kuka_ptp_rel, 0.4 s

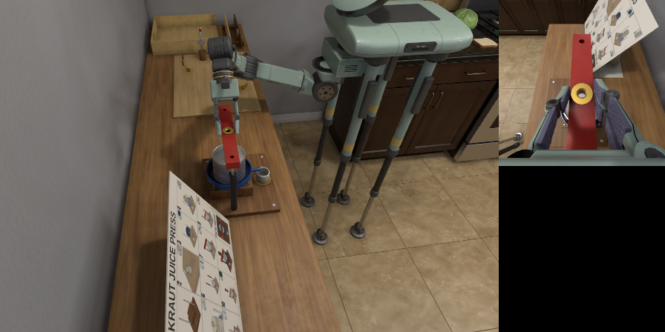R joints 8 103 -55 76 -74 85 -12, 686 414 263, 0 67 -74, 100 0 0, 40. Torso joints 611. Base. Camera 743 1206 907, -11 -69 -71, -99 15 1

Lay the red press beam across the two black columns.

PTP_REL {A1 0.22, A2 -0.34, A3 -0.14, A4 0.55, A5 -0.11, A6 -0.26, A7 0.12}
GRIP(30.1)
